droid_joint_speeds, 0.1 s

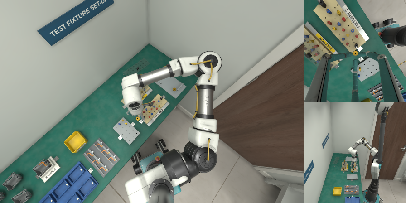R joints 119 34 -104 119 -76 81 126, 399 -46 93, 0 0 -100, -71 70 0, 20, tips 0 -17 200, 14 8 199, -14 8 200. Torso joints 239. Base. Camera 154 -31 936, 33 -15 -93, -42 -91 0

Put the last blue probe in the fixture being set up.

[-0.12, -0.77, 0.08, -0.57, 0.02, -0.01, 0.01, 0.89, 0.000, 0.000, 0.000, 0.000, 0.000, 0.000, 0.000, 0.000, 0.000, 0.001, 0.000, 0.000, 0.00]
